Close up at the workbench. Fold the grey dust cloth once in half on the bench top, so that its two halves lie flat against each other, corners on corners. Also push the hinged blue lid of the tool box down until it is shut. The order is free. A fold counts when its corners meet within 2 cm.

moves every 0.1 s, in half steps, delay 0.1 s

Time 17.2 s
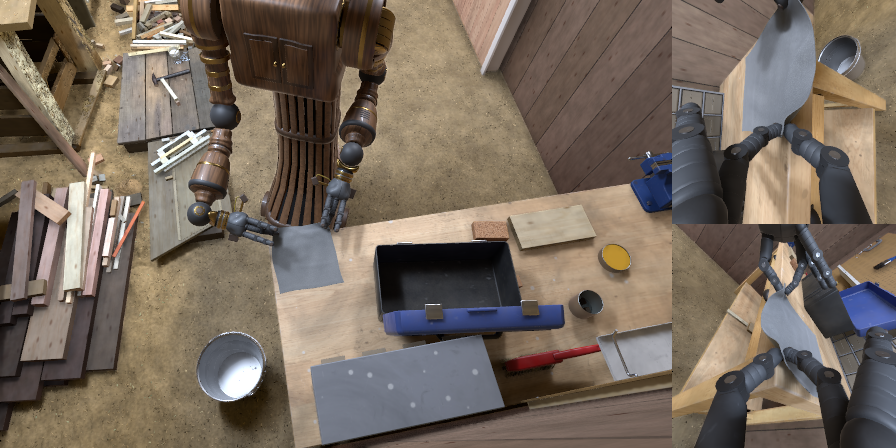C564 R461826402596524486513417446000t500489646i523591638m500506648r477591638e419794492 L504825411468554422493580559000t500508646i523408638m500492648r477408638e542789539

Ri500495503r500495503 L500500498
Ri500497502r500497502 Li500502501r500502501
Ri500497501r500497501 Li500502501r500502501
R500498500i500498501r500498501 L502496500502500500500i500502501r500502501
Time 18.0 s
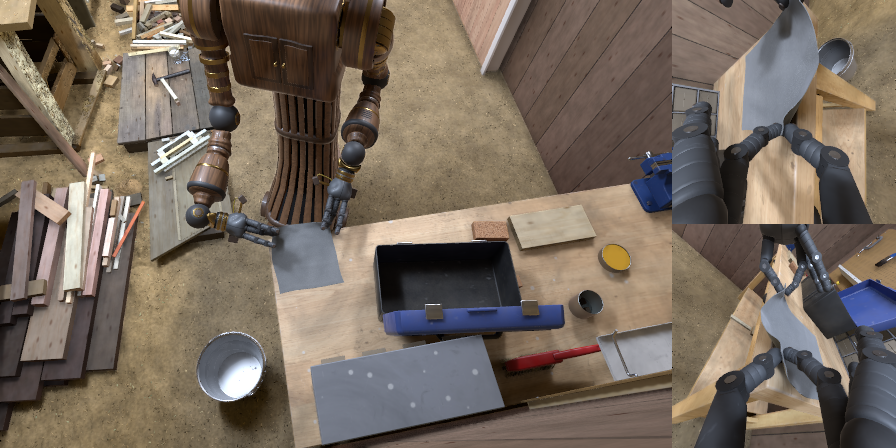C564 R461822400596525490514421440000t500489646i523583643m500506648r477583643e419793489 L505822409467560427491575566000t500508646i523415642m500492648r477415642e545790536

R503466476523500497500i500497501r500497501 L508462473530498504500
R504468472523502497500 L508464469530498504500
R506470469525504499500i500497501r500497501 L511466467530498502500i500503501r500503501
R506472469525506499500i500498501 L511468466528498502500i500504502r500504502
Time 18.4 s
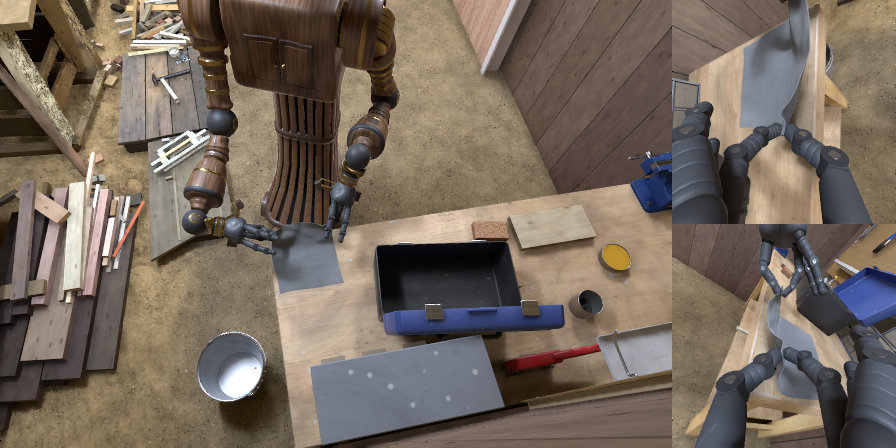C564 R462815394597525494513433427000t500489646i523579644m500506648r477579644e419790482 L507814403467574442488558581000t500508646i523416642m500492648r477416642e553795518

R505476466521508498500 L510474463528498502500i500504502r500504502
R503482466518510500500 L506480462527498499500i500504502r500504502
R503488468518512500500 L503484464522500500500
R503492476514510501500 L504490472516500501500
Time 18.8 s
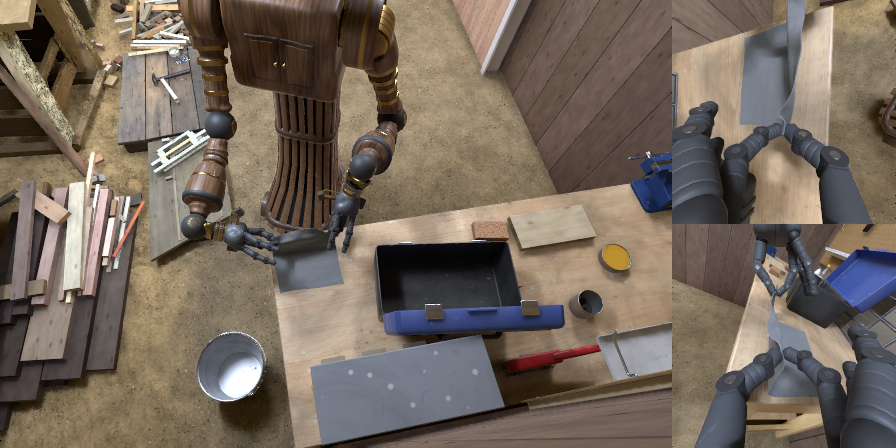C564 R463811386596525492507446416000t500489646i523578645m500506648r477578645e419786476 L509809395467584458486540591000t500508646i523421645m500492648r477421645e558796495

R502494488506506501500 L503494486508500500500t500488495
R502498498502502500500
hold
R502498502 L502500502
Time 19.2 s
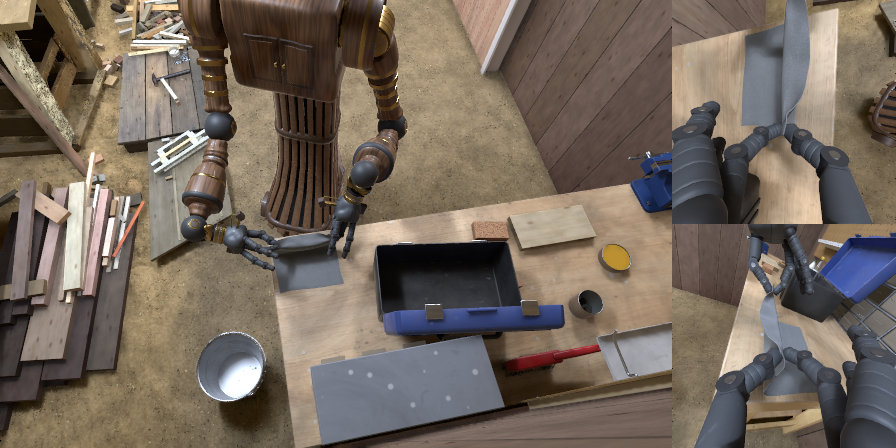C564 R463810384596526490504451413000t500490646i523578645m500506648r477578645e419785474 L509808393467587463486535593000t500508646i523422645m500492648r477422645e557795486

hold
R502500500
hold
hold
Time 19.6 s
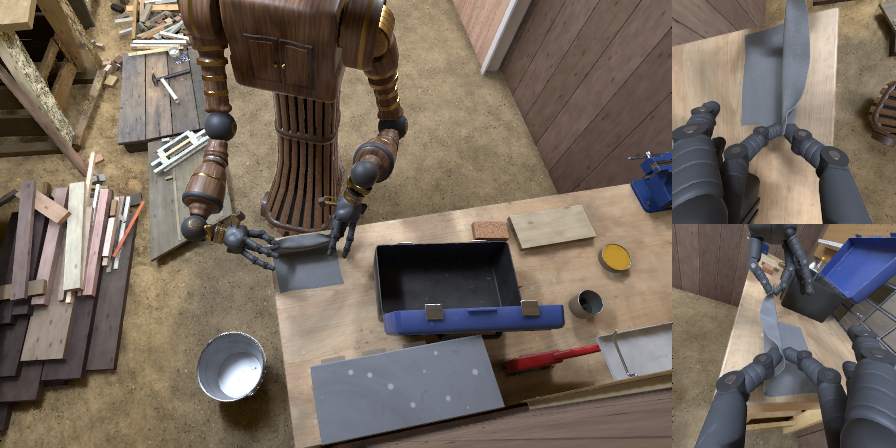C564 R464810383596526490504451413000t500490646i523578645m500506648r477578645e419785474 L509808393467587462486535593000t500508646i523422645m500492648r477422645e558795486

L500498502
hold
L502498502
hold
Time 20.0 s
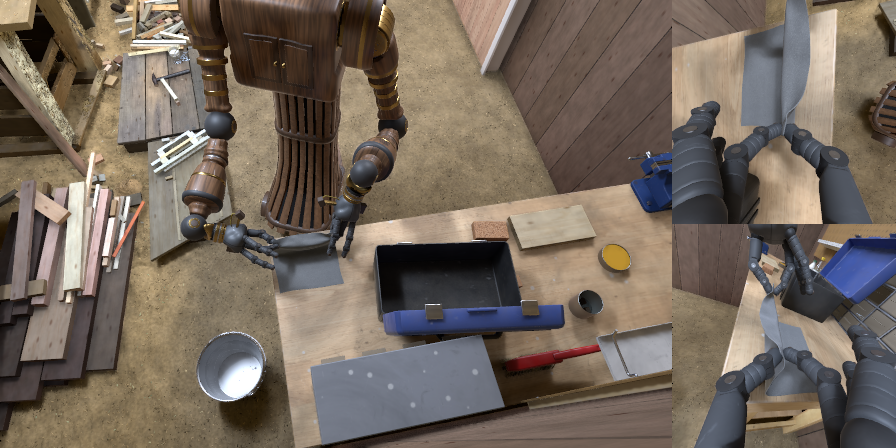C564 R463810384596526490504451413000t500490646i523578645m500506648r477578645e419785474 L509808393467587462487535593000t500508646i523422645m500492648r477422645e558795486

R501498494504500501500 L504500493505500503500
R501496486514502501500 L506498481518500510500
R503494474524504501500 L508496471530500514500
R507496465529508500500 L512496460538500516500
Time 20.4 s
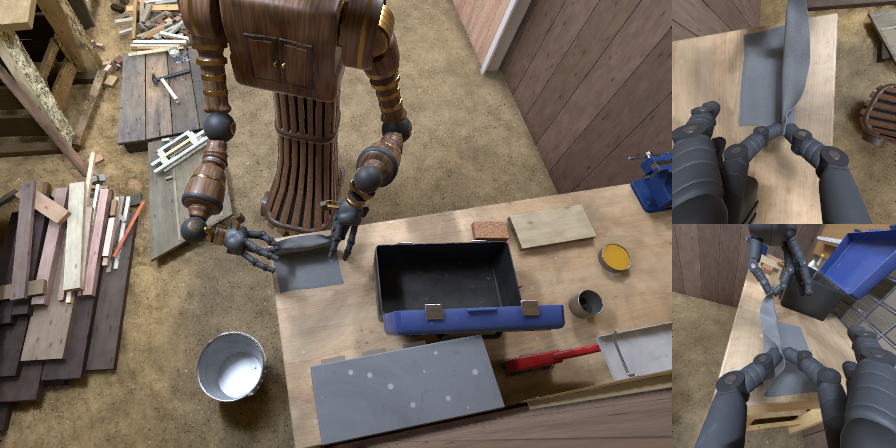C564 R464809382596527491504457410000t500490646i523578645m500506648r477578645e419784472 L510808390463588471485526595000t500508646i523422645m500492648r477422645e561793481

R508502461531512498500 L513500454542498515500
R508506461531516498500 L511504453541496510500
R506510462527516497500 L509508455538498506500
R508514469523516498500 L510512461530498502500
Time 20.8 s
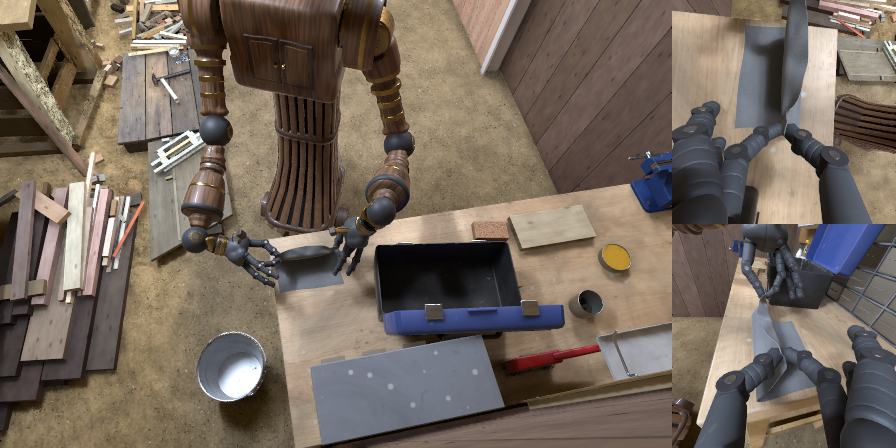C564 R466810372595528488494479402000t500490646i523578645m500506648r477578645e418778464 L513809381455589497482494598000t500508646i523422645m500492648r477422645e560787462

R506516473518516500500 L507516467523498499500
R505518476514514501500 L506520473515500497500
R502516482510510502500 L500518478509502496500
R500508490504506503500
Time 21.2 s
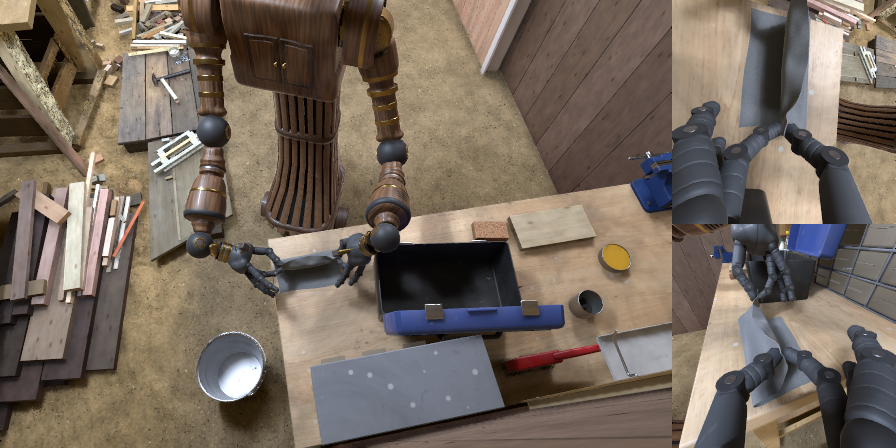C564 R467814367594529482484493402000t500490646i523578645m500506648r477578645e418773459 L514813374455589512482478596000t500508646i523422645m500492648r477422645e553783450

hold
R499498504
L502498502
hold
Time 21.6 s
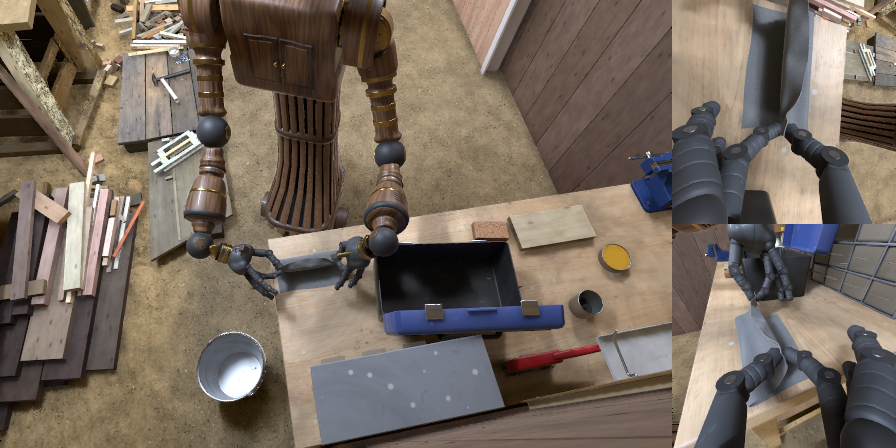C564 R467815366593530481482493402000t500490646i523578645m500506648r477578645e418773459 L514813373456589513482477596000t500508646i523422645m500492648r477422645e552782448

R502500498
R502500500
L500500500
hold
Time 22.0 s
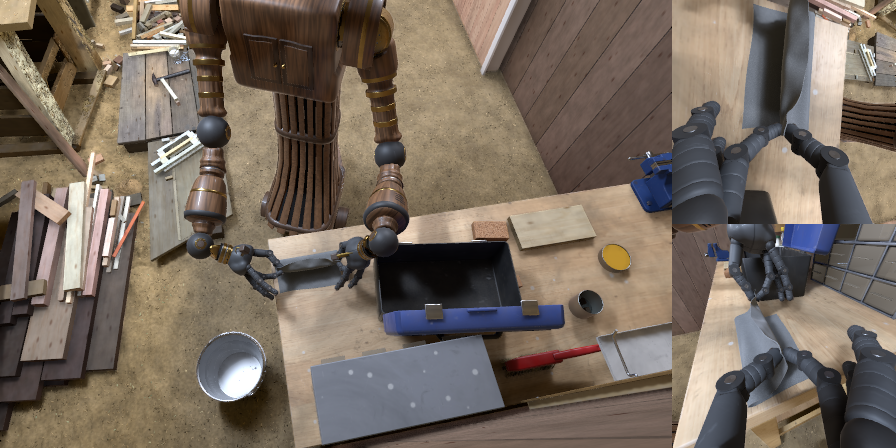C564 R467815366593530481482493402000t500490646i523578645m500506648r477578645e418773459 L514813373456589513482477596000t500508646i523422645m500492648r477422645e552782448

hold
hold
hold
R500498502 L500498502
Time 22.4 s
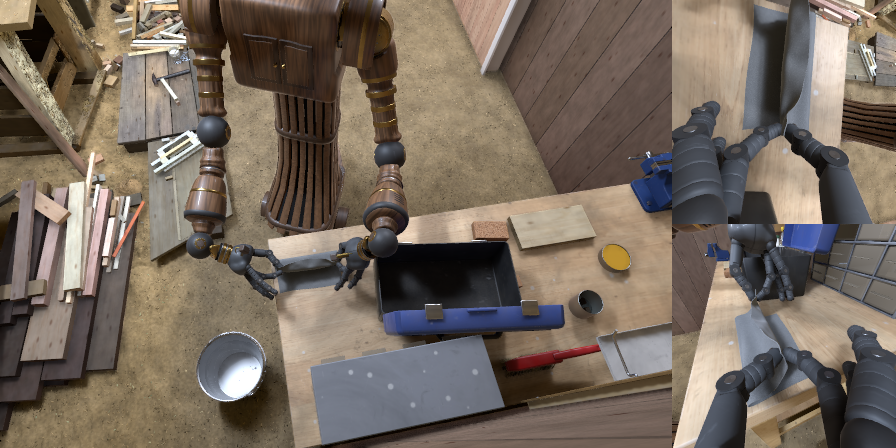C564 R467815366593530481482493402000t500490646i523578645m500506648r477578645e418773459 L514813373456589513482477596000t500508646i523422645m500492648r477422645e551782448

R502498500 L502498500
hold
hold
hold
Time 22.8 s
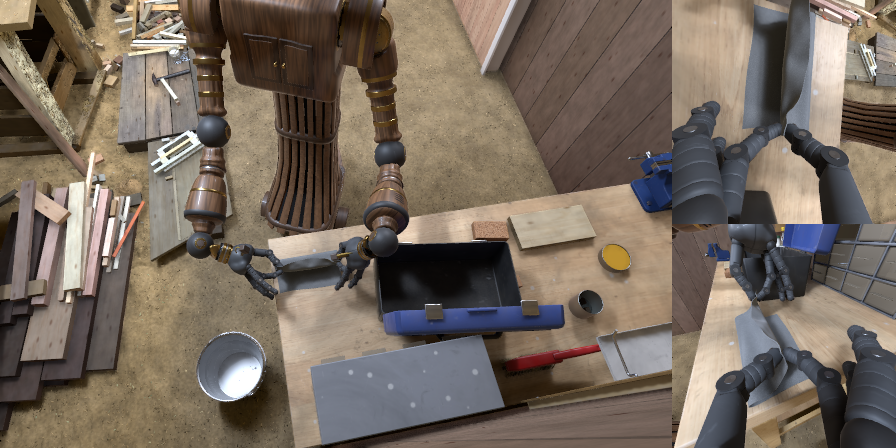C564 R467815366593530481482493402000t500490646i523578645m500506648r477578645e418773459 L514813373456589513482477596000t500508646i523422645m500492648r477422645e552782448

hold
R501504496 L503504496500500498500
R502512488502502502500 L504512491499502496500
R501518484501504506500 L503516484497502493500
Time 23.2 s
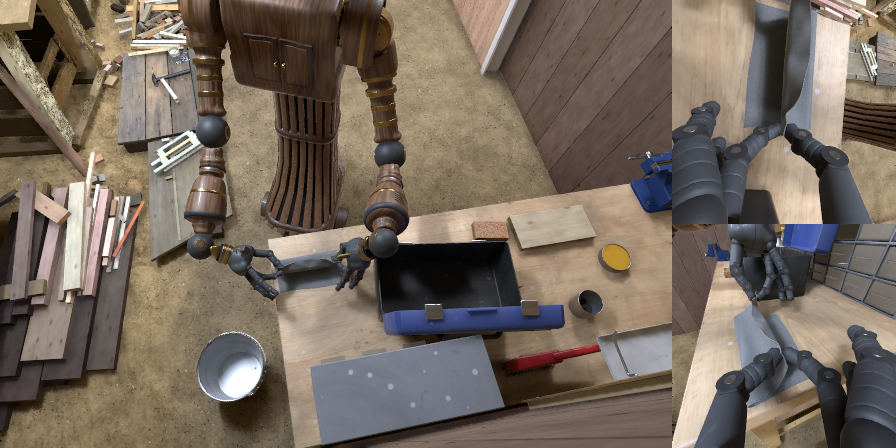C564 R468815366593530481482493402000t500490646i523578645m500506648r477578645e418772458 L515814373457589513481477596000t500508646i523422645m500492648r477422645e551782448

R503520484500506508500 L503518484495502493500
R504518491500504508500 L502518490491502492500
R503514495498504508500 L503514495491500492500
R501508496 L501508496
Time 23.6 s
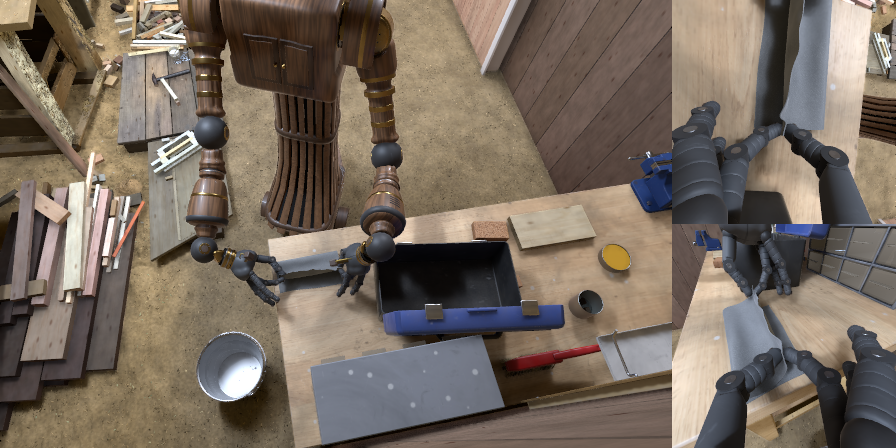C564 R469820362591536478480493402000t500490646i523578645m500506648r477578645e418768455 L516818369462592509482483597000t500508646i523422645m500492648r477422645e549782447

R496504497
L496500497
hold
hold
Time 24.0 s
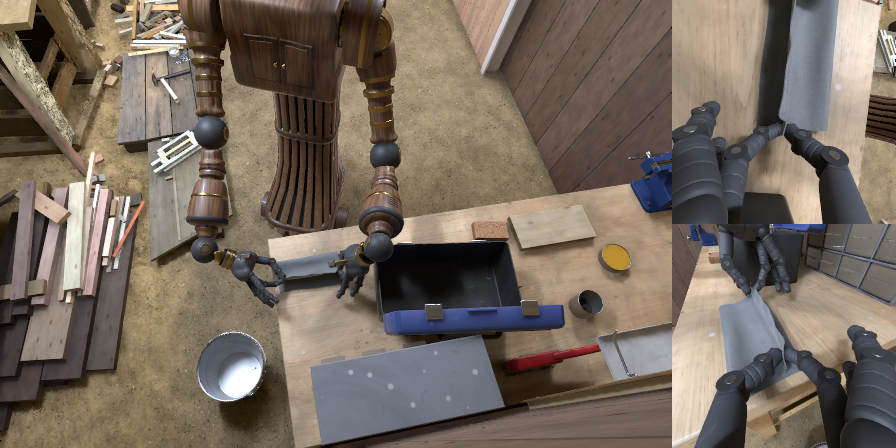C564 R468821361590537477479492403000t500490646i523578645m500506648r477578645e418768454 L515819368463593508481484597000t500508646i523422645m500492648r477422645e548782447

hold
hold
hold
hold
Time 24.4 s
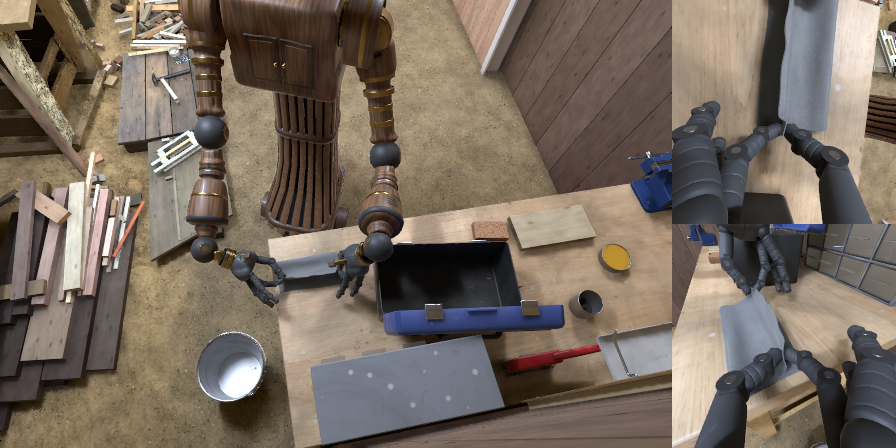C564 R468821361590537477478492403000t500490646i523578645m500506648r477578645e418768454 L515819368463593508481484597000t500508646i523422645m500492648r477422645e548782447

hold
R502500498500500502500t500510495i500501499m500484492r500501500 L502500500495502497500t500490495i500499499m500517492r500499499
R501502494500502502500t500501498i500510495m500496496r500509495 L501502496491502494500t500500498i500491495m500506496r500491495
R499500494t500489499i500517491m500512498r500514492 L499504496491502494500t500513499i500483490m500490498r500483490
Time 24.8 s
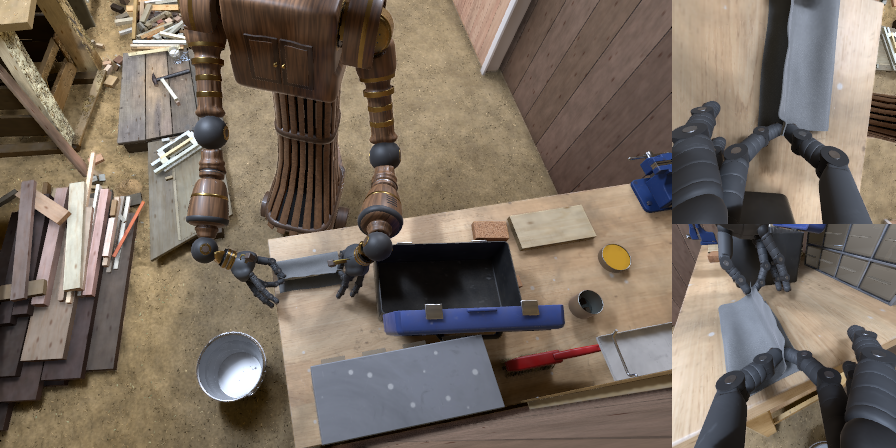C564 R468821361590537477479492403000t500490646i523578645m500506648r477578645e418767454 L515819368464593507482486597000t500508646i523422645m500492648r477422645e548783447

R497500493500502500500t500483500i500517490m500520499r500518489 L499502496493500494500t500519499i500482489m500483499r500482489
R499500494500504500500t500483500i500513491m500521500r500517489 L499500494495500495500t500520500i500487491m500481500r500487491
R501498494500504500500t500489500i500506495m500513500 L501498494495500495500t500512500i500490492m500488500r500490492
R501498496500504500500m500505500r500506495 L501498496495500497500
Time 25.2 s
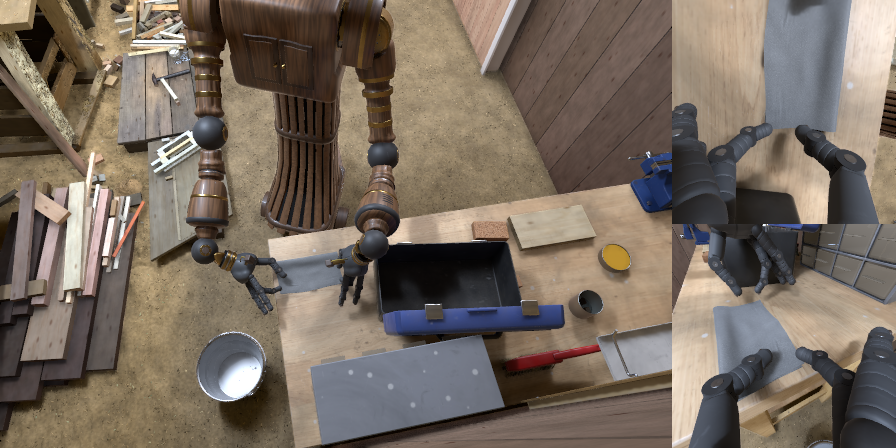C564 R468822359589537475476492403031t500475645i523596635m500524647r477599632e418766453 L515820366469595502482492598031t500525645i523403634m500477647r477403634e546784448

R499496496500504500500t500498500i500505496 L500496498495500497500
R499494496 L501494496496500497500i500498498r500498498
R501490494 L501492494496500497500
R501486494i500502498 L504486493496500497500
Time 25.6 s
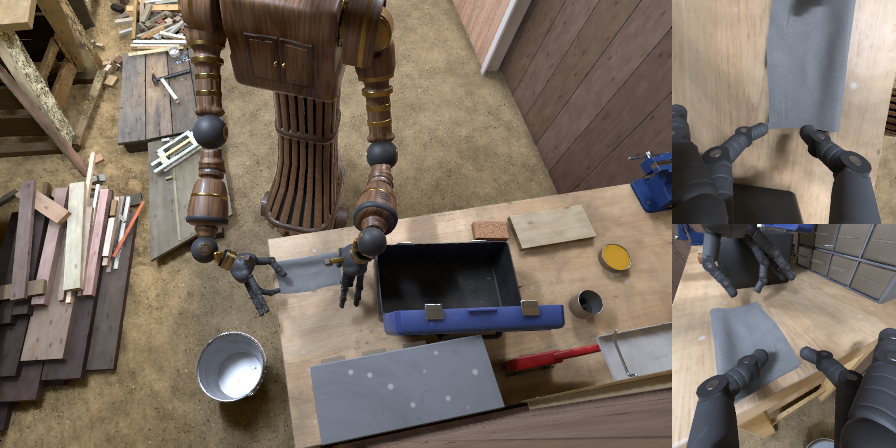C564 R467821358589537473474492404036t500472645i523601630m500526647r477602629e418766453 L515819366471596498482496598037t500528645i523398629m500474646r477398629e546784449

R500482498 L503480496496500497500
R500486500 L500484500
hold
hold
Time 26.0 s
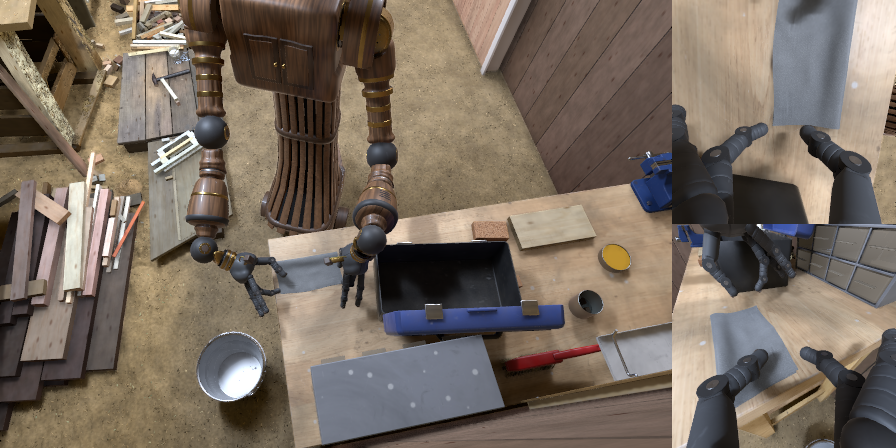C564 R468818358589538473474492404036t500472645i523602629m500526647r477603629e419767454 L516816365473596496482499598037t500528645i523398629m500474646r477398629e546784448

R498500502 L498500500
hold
hold
hold
